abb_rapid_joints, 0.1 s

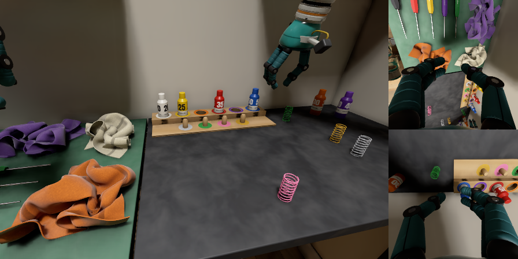R joints 78 76 -56 87 80 -74 -58, 600 -374 124, 28 0 -96, 1 100 0, 28, tips 0 -23 146, 12 22 146, -12 22 146. L joints 115 73 -89 132 -101 73 84, 444 160 182, 34 -2 -94, 94 -6 34, 30, tips 0 24 145, 12 -24 146, -12 -23 146. Torso joints 431. Base. Head -14 29. Camera 191 -22 233, 85 -22 -48, -25 -97 0
T_ROB_R: MoveAbsJ [78.3,75.8,-56.2,87.4,80.2,-74.1,-58.5], vmax, fine, tool0;
T_ROB_R: g_MoveTo 28.4;
T_ROB_R: Set_thumb [0.0,-23.4,145.8];
T_ROB_R: Set_index [11.5,21.9,146.2];
T_ROB_R: Set_middle [-11.5,22.3,146.5];
T_ROB_L: MoveAbsJ [115.0,73.4,-88.6,132.4,-101.4,73.3,83.6], vmax, fine, tool0;
T_ROB_L: g_MoveTo 29.8;
T_ROB_L: Set_thumb [0.0,23.7,145.3];
T_ROB_L: Set_index [11.5,-23.5,146.3];
T_ROB_L: Set_middle [-11.5,-22.9,146.2];
Set_torso [431.3];
Set_base [0.0,0.0,0.0];
Set_head [-14.2,28.6];

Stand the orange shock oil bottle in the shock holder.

T_ROB_R: MoveAbsJ [76.0,78.4,-54.8,82.7,82.9,-72.4,-66.2], vmax, fine, tool0;
T_ROB_R: g_MoveTo 28.2;
T_ROB_R: Set_thumb [0.0,-23.2,145.0];
T_ROB_R: Set_index [11.5,22.0,146.1];
T_ROB_R: Set_middle [-11.5,22.0,146.4];
T_ROB_L: g_MoveTo 29.6;
T_ROB_L: Set_thumb [0.0,23.6,145.4];
T_ROB_L: Set_index [11.5,-23.2,146.3];
T_ROB_L: Set_middle [-11.5,-22.8,146.2];
Set_base [0.1,-0.1,0.0];
